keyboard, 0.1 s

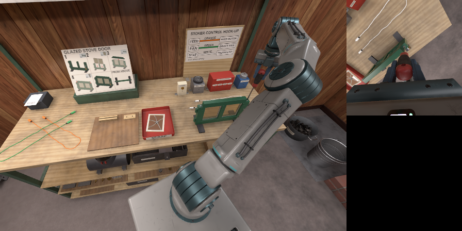R 446 430 628, 1 100 -1, 90 -1 -44, 31. Base. Head -28 50. Camera 778, 0 77 64, 100 0 0

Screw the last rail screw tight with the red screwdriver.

> x10
